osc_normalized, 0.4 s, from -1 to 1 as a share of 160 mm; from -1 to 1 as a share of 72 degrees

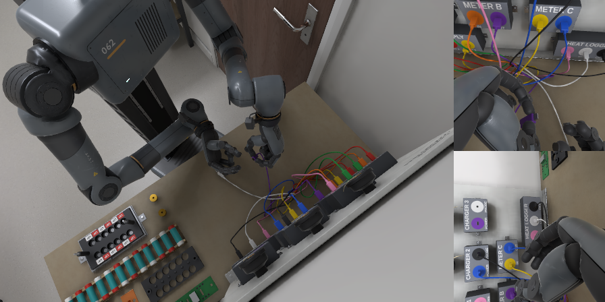R 430 -61 164, 93 15 33, 31 -78 -55, 25, tips 16 26 124, 25 67 124, 6 68 125, -13 40 67. L 471 -21 153, -34 -49 -80, -92 -2 40, 2, tips 17 -32 107, 25 -56 109, 6 -45 64, -14 -43 56. Base. Camera 587 -229 911, -25 23 -94, 82 56 -8

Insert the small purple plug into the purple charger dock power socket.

[-0.003, 0.005, 0.000, 0.000, -0.002, -0.004, 0.47, 0.000, 0.000, 0.000, 0.000, 0.000, 0.000, 0.000, 0.000, 0.000, 0.000, 0.000, 0.000, 0.101, -0.135, 0.087, 0.049, -0.005, 0.406, 1.00, 0.000, -0.007, -0.003, 0.000, 0.006, -0.003, 0.000, 0.000, 0.000, 0.000, 0.000, 0.000, 0.000, 0.000, 0.000]
